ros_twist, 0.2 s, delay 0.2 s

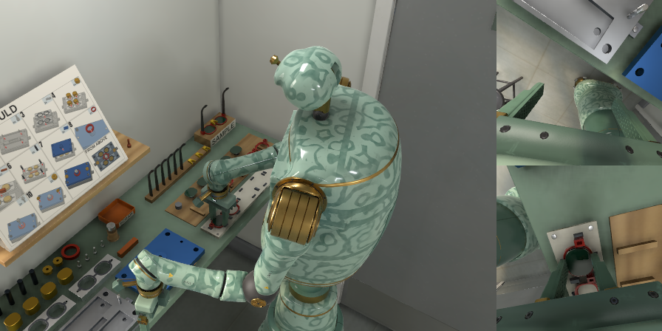R 341 -188 851, 0 -1 -100, 94 -33 0, 38. L 387 264 910, 0 0 -100, 0 -100 0, 110. Base. Camera -93 1138 2321, 18 -73 -66, -97 -26 1

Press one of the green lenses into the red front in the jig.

right_twist: {linear: {x: 0.000, y: 0.000, z: 0.000}, angular: {x: 0.00, y: 0.00, z: 0.00}}
right_gripper: {position: 0.053}
left_twist: {linear: {x: 0.000, y: 0.000, z: 0.000}, angular: {x: 0.00, y: 0.00, z: 0.00}}
left_gripper: {position: 0.110}
cmd_vel: {linear: {x: 0.000, y: 0.000}, angular: {z: 0.00}}
